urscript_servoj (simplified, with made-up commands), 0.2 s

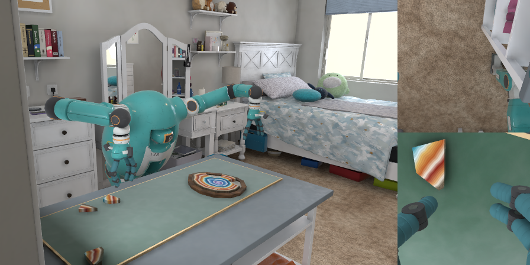R joints 128 109 -96 109 -75 87 97, 443 -435 87, 0 1 -100, -32 95 1, 52, tips 0 -35 146, 12 34 147, -12 34 147. L joints 58 106 -16 112 -73 95 -57, 428 406 110, 0 0 -100, 0 -100 0, 126, tips 0 75 145, 12 -74 147, -12 -74 147. Torso joints 343. Base. Camera 1456 -1085 575, -67 70 -25, 71 70 2
right: servoj([2.2423, 1.9049, -1.6777, 1.8974, -1.3093, 1.5142, 1.6909])
right: rq_move(150)
right: set_thumb([0.000, -0.035, 0.146])
right: set_index([0.012, 0.034, 0.147])
right: set_middle([-0.012, 0.034, 0.147])
left: servoj([1.0110, 1.8557, -0.2741, 1.9481, -1.2721, 1.6543, -0.9967])
left: rq_move(0)
left: set_thumb([0.000, 0.075, 0.145])
left: set_index([0.012, -0.074, 0.147])
left: set_middle([-0.012, -0.074, 0.147])
set_torso([0.343])
set_base([0.000, 0.000, 0.0000])

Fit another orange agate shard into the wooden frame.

right: servoj([2.2122, 1.9802, -1.6671, 1.8626, -1.3266, 1.5298, 1.6592])
left: servoj([1.0124, 1.8533, -0.2744, 1.9475, -1.2744, 1.6569, -0.9963])
set_base([0.000, 0.000, 0.0001])
